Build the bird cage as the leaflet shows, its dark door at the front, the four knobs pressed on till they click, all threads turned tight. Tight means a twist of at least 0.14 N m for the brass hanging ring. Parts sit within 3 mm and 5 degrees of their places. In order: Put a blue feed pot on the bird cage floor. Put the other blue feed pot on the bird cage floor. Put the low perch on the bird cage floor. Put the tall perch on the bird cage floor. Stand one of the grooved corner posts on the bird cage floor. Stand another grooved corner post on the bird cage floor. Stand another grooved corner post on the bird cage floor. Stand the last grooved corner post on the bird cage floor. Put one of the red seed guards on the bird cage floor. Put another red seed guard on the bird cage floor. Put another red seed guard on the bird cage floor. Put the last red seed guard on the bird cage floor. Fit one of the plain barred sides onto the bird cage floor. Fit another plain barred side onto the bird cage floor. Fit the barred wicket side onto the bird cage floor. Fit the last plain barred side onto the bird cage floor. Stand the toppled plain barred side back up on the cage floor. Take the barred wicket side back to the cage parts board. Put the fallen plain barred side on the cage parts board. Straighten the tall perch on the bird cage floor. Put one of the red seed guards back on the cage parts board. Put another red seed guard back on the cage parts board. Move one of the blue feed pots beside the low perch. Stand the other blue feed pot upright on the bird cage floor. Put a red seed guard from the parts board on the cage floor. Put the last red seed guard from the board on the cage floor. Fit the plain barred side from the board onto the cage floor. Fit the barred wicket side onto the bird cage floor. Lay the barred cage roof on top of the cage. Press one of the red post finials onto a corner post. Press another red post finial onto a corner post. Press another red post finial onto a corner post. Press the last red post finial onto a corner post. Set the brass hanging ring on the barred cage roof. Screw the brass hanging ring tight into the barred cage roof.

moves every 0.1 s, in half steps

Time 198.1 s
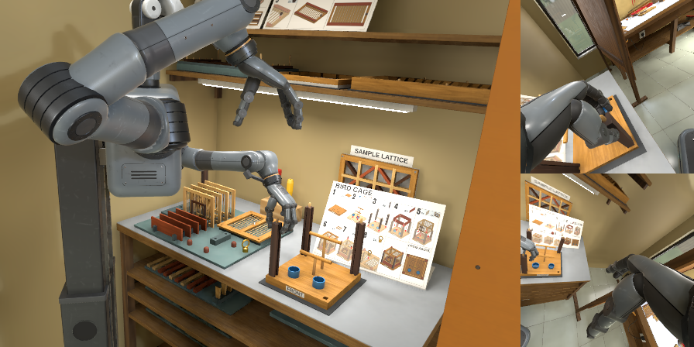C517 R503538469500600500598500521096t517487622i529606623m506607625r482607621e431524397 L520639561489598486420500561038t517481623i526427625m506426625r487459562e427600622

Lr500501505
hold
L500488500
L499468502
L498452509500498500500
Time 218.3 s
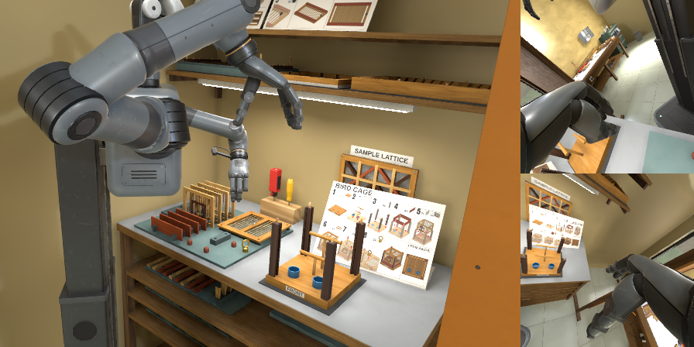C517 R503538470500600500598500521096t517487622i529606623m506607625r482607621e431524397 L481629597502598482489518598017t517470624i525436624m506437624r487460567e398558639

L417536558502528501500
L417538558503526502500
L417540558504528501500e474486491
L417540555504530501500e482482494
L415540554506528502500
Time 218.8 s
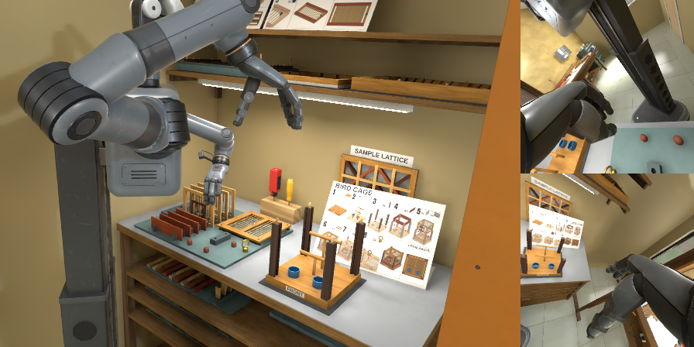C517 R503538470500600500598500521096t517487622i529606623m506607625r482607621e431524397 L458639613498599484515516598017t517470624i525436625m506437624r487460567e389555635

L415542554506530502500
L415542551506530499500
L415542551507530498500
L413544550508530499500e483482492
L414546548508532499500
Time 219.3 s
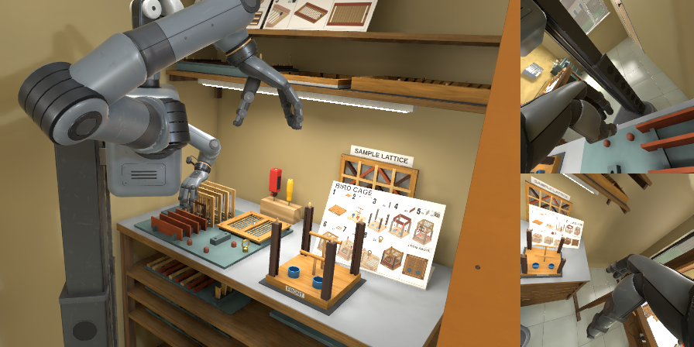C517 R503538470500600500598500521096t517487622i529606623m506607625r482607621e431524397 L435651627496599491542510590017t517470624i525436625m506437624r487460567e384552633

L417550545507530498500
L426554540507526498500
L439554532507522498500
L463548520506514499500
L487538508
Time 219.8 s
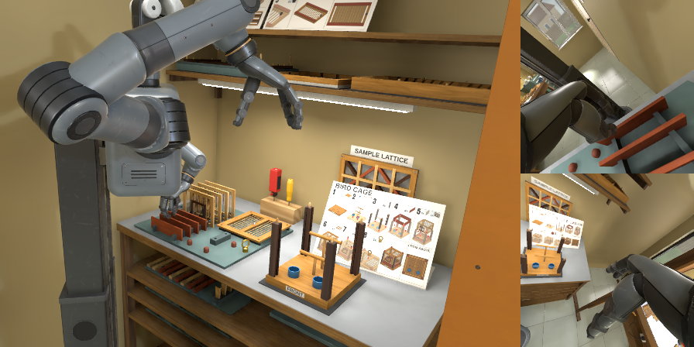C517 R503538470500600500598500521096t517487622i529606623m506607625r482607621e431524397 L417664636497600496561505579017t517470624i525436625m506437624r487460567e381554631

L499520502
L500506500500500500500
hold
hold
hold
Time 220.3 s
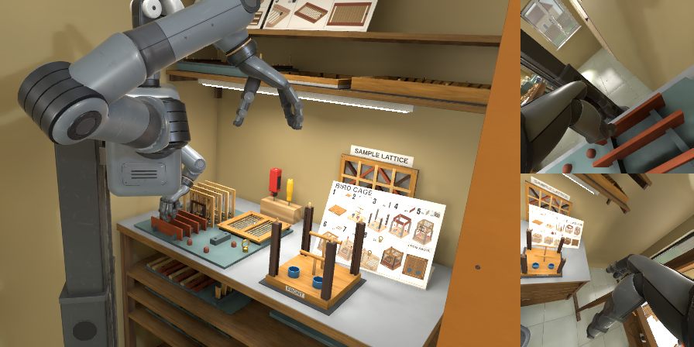C517 R503538469500600500598500521096t517487622i529606623m506607625r482607621e431524397 L417667636497600496562505579017t517470624i525436625m506437624r487460567e382556631

hold
hold
L502518501
L502534501
L500536500
L500530500
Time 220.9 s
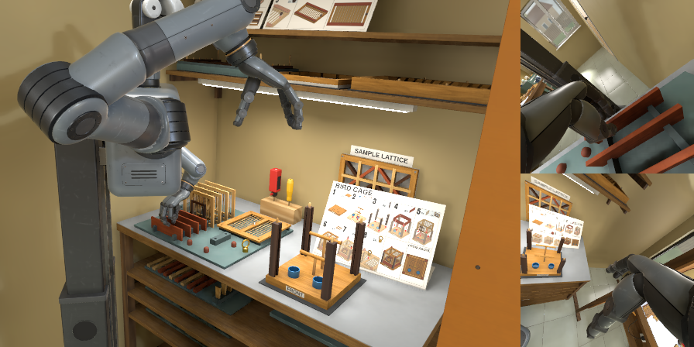C517 R503538470500600500598500521096t517487622i529606623m506607625r482607621e431524397 L417673636497600496562505579017t517470624i525436625m506437624r487460567e383562631

L500516500
L498504499
hold
hold
Lt500497500i500502500m500503500
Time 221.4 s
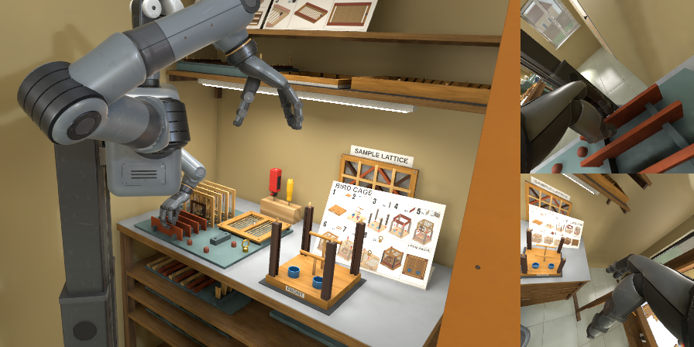C517 R503538469500600500598500521096t517487622i529606623m506607625r482607621e431524397 L417675636497600496562505579017t517470624i525436625m506437624r487460567e383563631

Lt500495500i500504500m500505500
Lt500495500i500505500m500505500
Lt500495500i500505500m500505500
Lt500496500i500505500m500505500
Lt500496500i500505500m500500499
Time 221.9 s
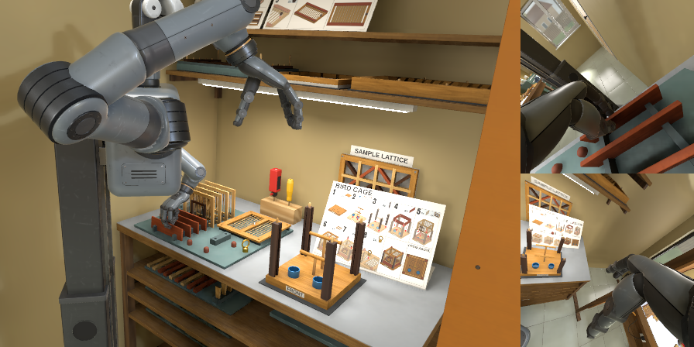C517 R503538469500600500598500521096t517487622i529606623m506607625r482607621e431524397 L417675636497600496562505579005t517464624i524443625m506443625r487460567e383563631

Lt500501500i499505500m500499500
Lt501488496i500505498m500506497r500500499
Lt503476490i499511495m500513495r500500497
Lt505467484i499516492m500517492
Lm500515492r500500497
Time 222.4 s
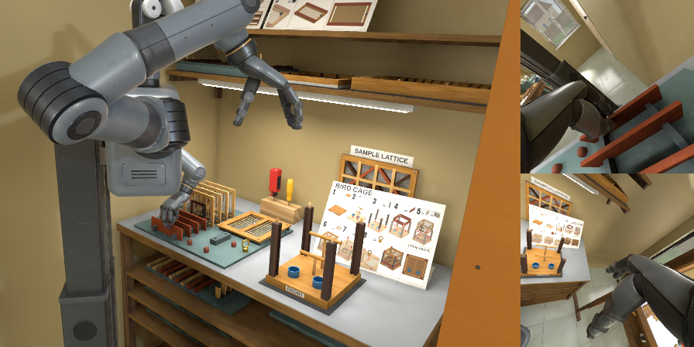C517 R503538470500600500598500521096t517487622i529606623m506607625r482607621e431524397 L417675636497600496562505579001t516462623i524444624m506444624r487460564e383563631

Lm500516492r500500497
Lr500500497
Li499516493r500500497
hold
Lt506469485r500503500
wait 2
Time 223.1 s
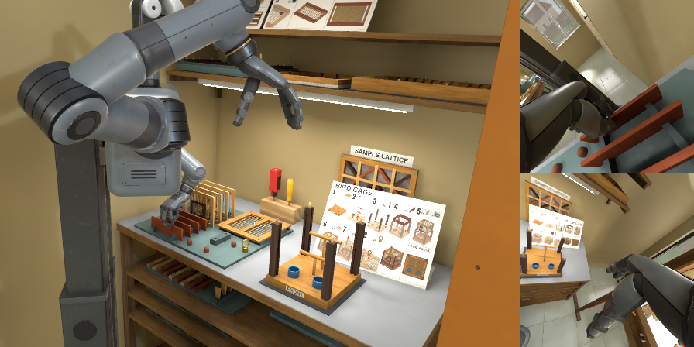C517 R503538469500600500598500521096t517487622i529606623m506607625r482607621e431524397 L417675636497600496562505579001t516462623i524444624m506444624r487463561e383563631

Lr500501500
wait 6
L500480500
L503460500
L509446494499496502500
L522438487499492502500e500452507
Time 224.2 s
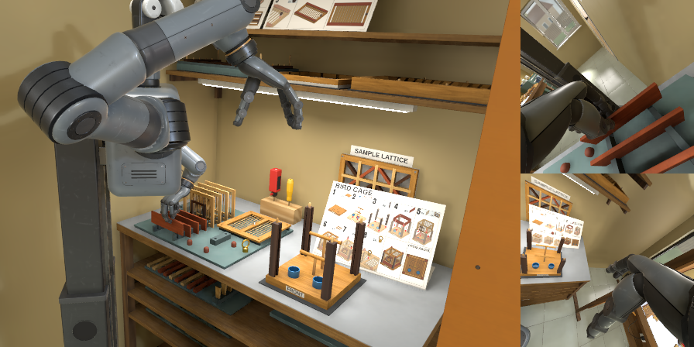C517 R503538470500600500598500521096t517487622i529606623m506607625r482607621e431524397 L418667636497600496561505579001t517462623i524444625m506445624r487463561e382557631

L545436473499486502500
L566438464499480502500
L578444458497476500500
L582452456496472502500
L585458456496472502500
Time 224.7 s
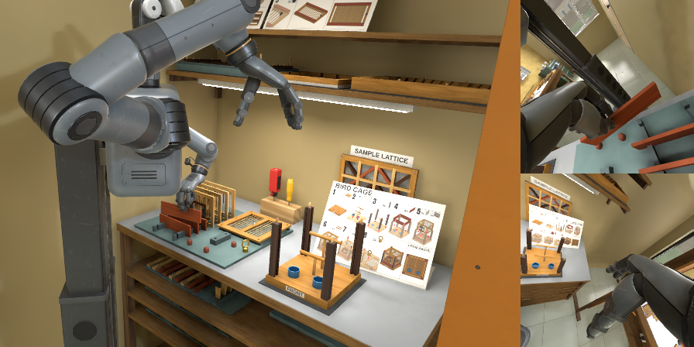C517 R503538469500600500598500521096t517487622i529606623m506607625r482607621e431524397 L436651626497600495544506590001t517462623i524444625m506445624r487463561e384552633

L586460454497472500500e528508513
L588462456498472499500
L588462456498474499500
L589462454497474500500
L589462454497474500500
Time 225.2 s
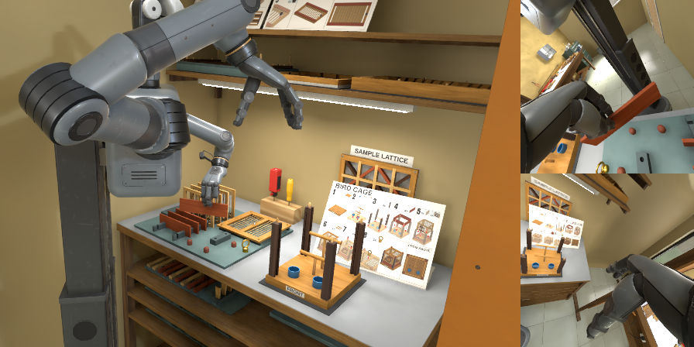C517 R503538470500600500598500521096t517487622i529606623m506607625r482607621e431524397 L460641614497600493520508598001t517462623i524444625m506445624r487463561e392555637

L588464456498474499500
L589464457500474497500
L589466457500474497500e543512512
L591466455498474499500
L591466455498474499500
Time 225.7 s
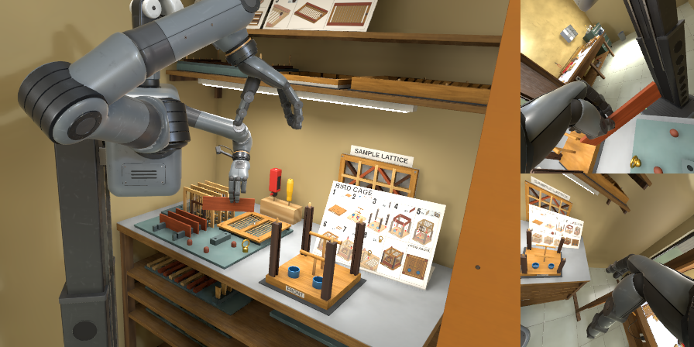C517 R503538470500600500598500521096t517487622i529606623m506607625r482607621e431524397 L484631601499600492496508600001t517462623i524444625m506445624r487463561e404559640

L592468454500474497500
L592470454500474497500
L591472455500476497500
L592472454500476497500
L595472453501476498500
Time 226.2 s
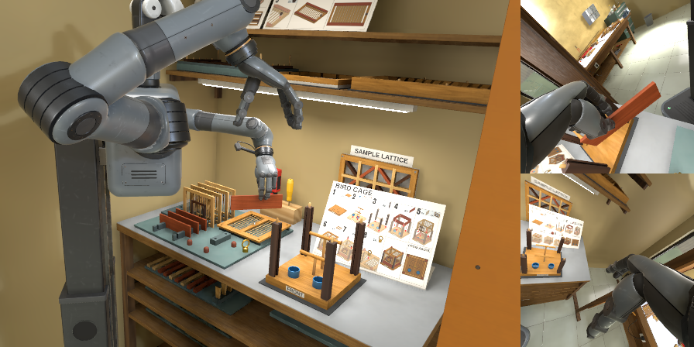C517 R503538470500600500598500521096t517487622i529606623m506607625r482607621e431524397 L509622589501600492473508596001t517462623i524444625m506445624r487463561e421568641

L595474453501476498500
L595476453501476498500
L595478453501476498500
L596480452501476498500
L596482452501478498500
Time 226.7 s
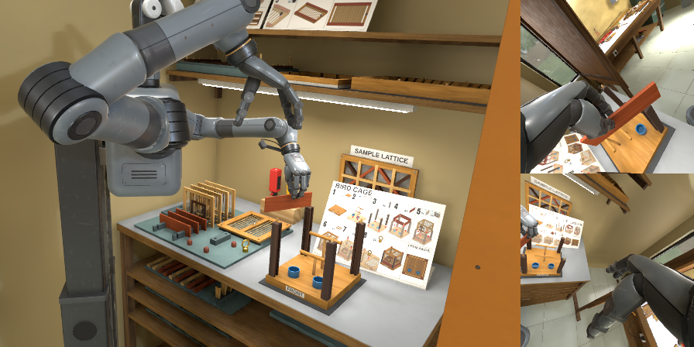C517 R503538470500600500598500521096t517487622i529606623m506607625r482607621e431524397 L535616576502600493452507588001t517462623i524444625m506445624r487463561e443576635

L595484453501480498500
L596486452502478497500
L597488453504478498500
L597492453503480500500
L595498453503480500500
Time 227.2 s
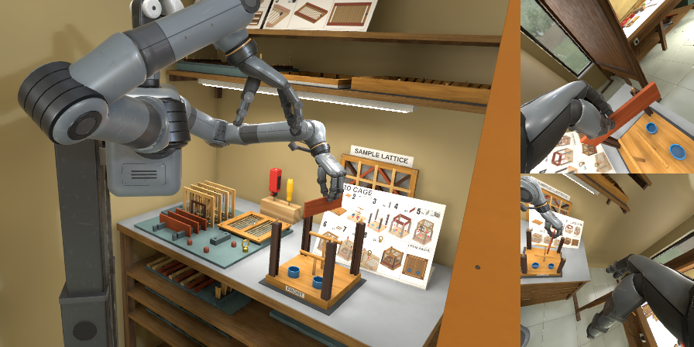C517 R503538470500600500598500521096t517487622i529606623m506607625r482607621e431524397 L561612563502600495436505577001t517462623i524444625m506445624r487463561e467578623

L587512457503482500500
L576522464502484497500
L546530479502490497500
L519532492
L503522500
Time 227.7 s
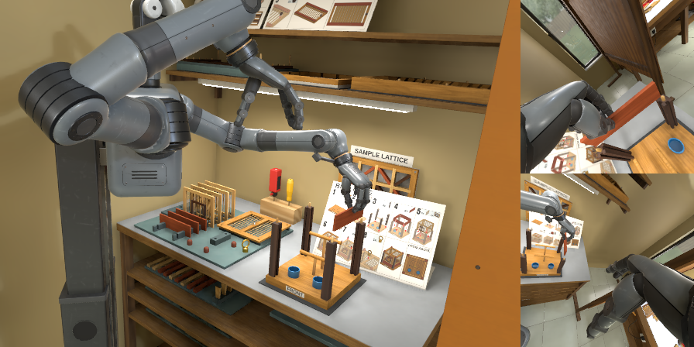C517 R503538469500600500598500521096t517487622i529606623m506607625r482607621e431524397 L577618555502600497428504569001t517462623i524444625m506445624r487463561e478578610

hold
hold
hold
hold
hold
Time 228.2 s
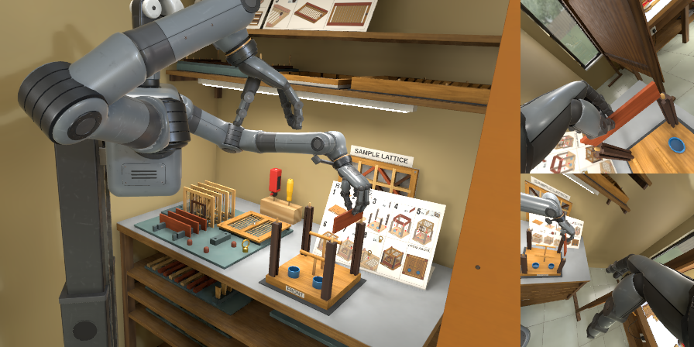C517 R503538469500600500598500521096t517487622i529606623m506607625r482607621e431524397 L577619555503600497428504569001t517462623i524444625m506445624r487463561e478579611

L500506500501498498500
L500512500503496500500
L498512499503496500500
L498510499503496500500
hold
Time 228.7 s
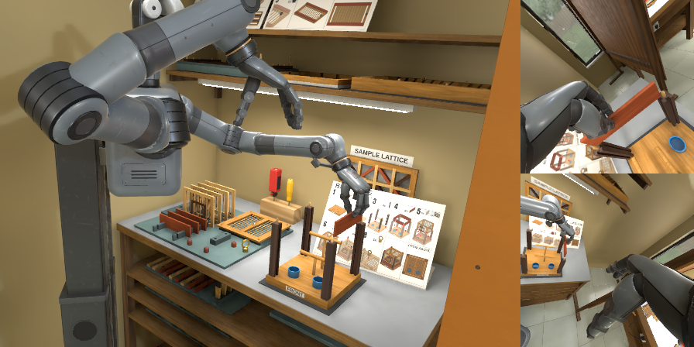C517 R503538470500600500598500521096t517487622i529606623m506607625r482607621e431524397 L577621555504600500426503567001t517462623i524444625m506445624r487463561e478580610

hold
hold
L500500500
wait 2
L500506500
L500512500
L497514500
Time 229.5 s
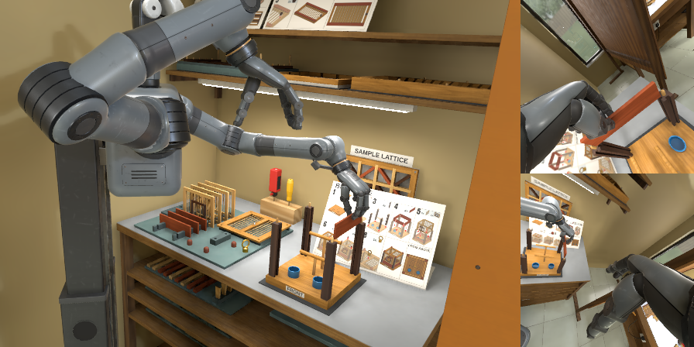C517 R503538469500600500598500521096t517487622i529606623m506607625r482607621e431524397 L577623555504600500426503567001t517462623i524444625m506445624r487463561e477581610

L500512500
L500512500
L500512500
L500508500
hold
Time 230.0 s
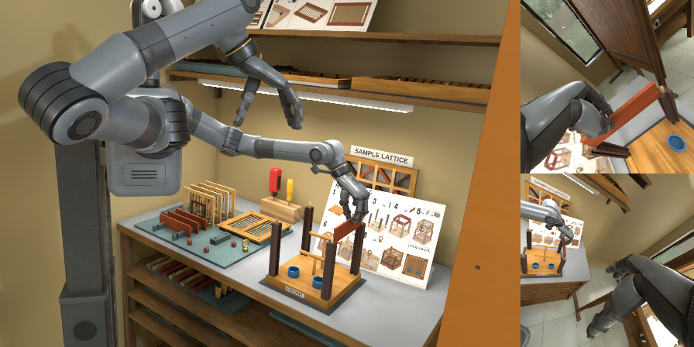C517 R503538470500600500598500521096t517487622i529606623m506607625r482607621e431524397 L577626555504600500426503567001t517462623i524444625m506445624r487463561e477582609

hold
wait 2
L499522502
L499548502
L498572499
L500584497
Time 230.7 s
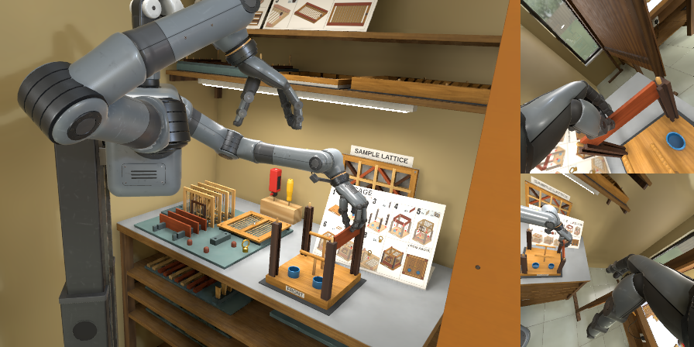C517 R503538470500600500598500521096t517487622i529606623m506607625r482607621e431524397 L577635555504600500426503567001t517462623i524444625m506445624r487463561e476585607

L500592500
L500592500
L497592500
L498588499
L500576500
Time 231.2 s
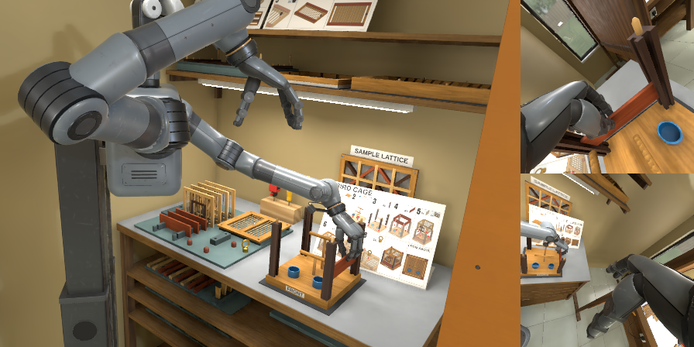C517 R503538470500600500598500521096t517487622i529606623m506607625r482607621e431524397 L576661555503600500426503567001t517462623i524444625m506445624r487463561e476592599

L500560500
L500542500
L498530499
L500514500
hold
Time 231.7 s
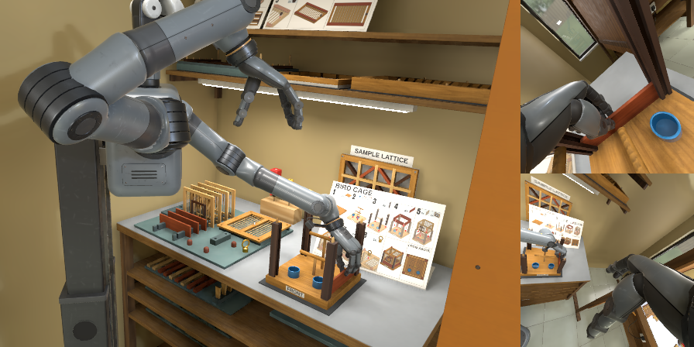C517 R503538469500600500598500521096t517487622i529606623m506607625r482607621e431524397 L577672555504600500426503567001t517462623i524444625m506445624r487463561e477593593

L499502502
hold
hold
Lt504476490i499512495m500512494
Lt501492497i500504498m500504498
Lt500501500i500499500m500499500
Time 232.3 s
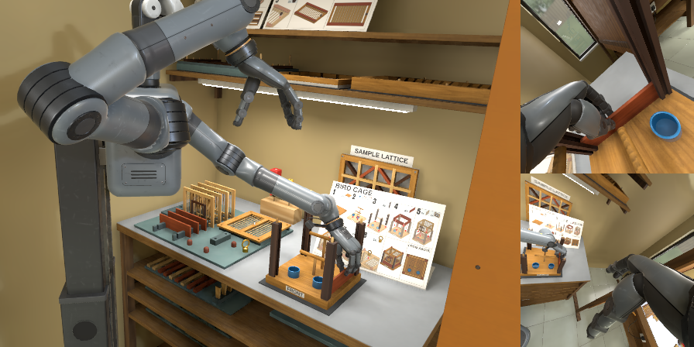C517 R503538469500600500598500521096t517487622i529606623m506607625r482607621e431524397 L576672555504600500426503567002t517462623i524443625m506444625r487463561e477594593

Lt500501500i500499500m500499500
Lt500501500i500498500m500498500
Lt500502500i500498500m500498500
Lt500505500i501495500m500494500r500499501
Lt500506500i500495500m500494500r500498503
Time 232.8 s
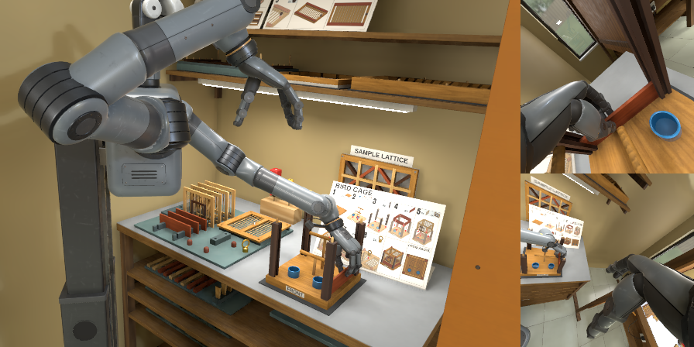C517 R503538469500600500598500521096t517487622i529606623m506607625r482607621e431524397 L576672555504600500426503567011t517467623i525439625m506440625r487463561e477594593

Lr500498504
Lt500502500r500498504
L500496500
L500478500r500499502e500492517
L499460502e495490531
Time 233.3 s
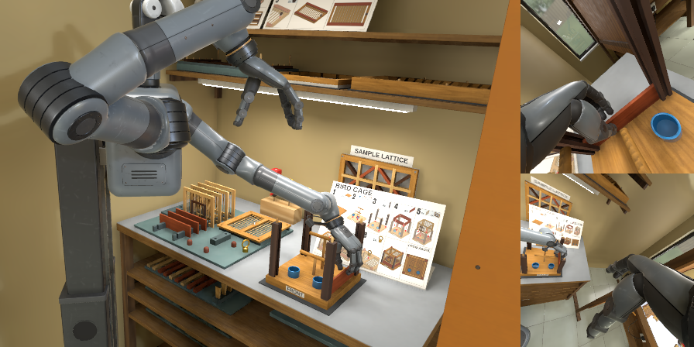C517 R503538469500600500598500521096t517487622i529606623m506607625r482607621e431524397 L577669555504600500426503567017t517470623i525436625m506436625r487460566e477593594

L491444506
L478434513498502499500
L455436531495506496500
L432444544494508495500
L419454552494510495500
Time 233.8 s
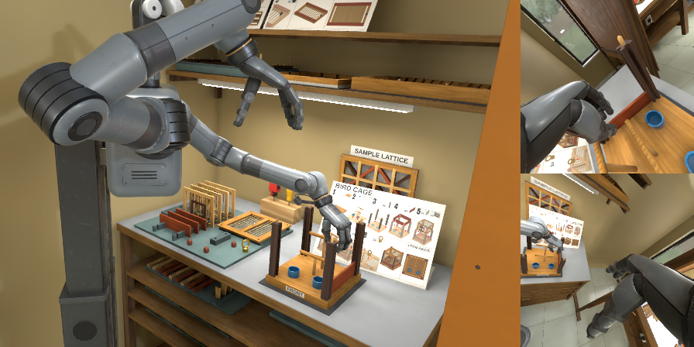C517 R503538469500600500598500521096t517487622i529606623m506607625r482607621e431524397 L565652562507600497429508570017t517470623i525436625m506436625r487460567e466592612

L414464556492510497500
L411474556492512497500
L409478555494512495500
L411480553492512497500
L409482555492514497500
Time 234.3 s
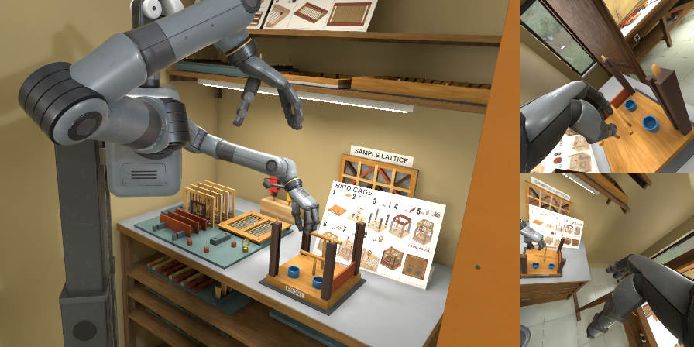C517 R503538469500600500598500521096t517487622i529606623m506607625r482607621e431524397 L541645577511599490437515576017t517470623i525436625m506436625r487460567e442586630

L409484555494514498500
L409486552494514498500
L409486552496516499500e427440531
L409486552496516499500
L408488554496518499500
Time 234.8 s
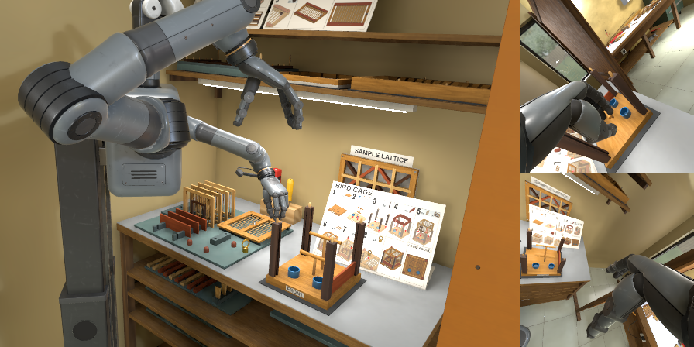C517 R503538470500600500598500521096t517487622i529606623m506607625r482607621e431524397 L516641591512598484449520584017t517470623i525436625m506436625r487460567e421571640

L406490552496518502500
L409492552496520502500
L409494552497522500500
L411496553499524502500
L409498555499526502500e462454497
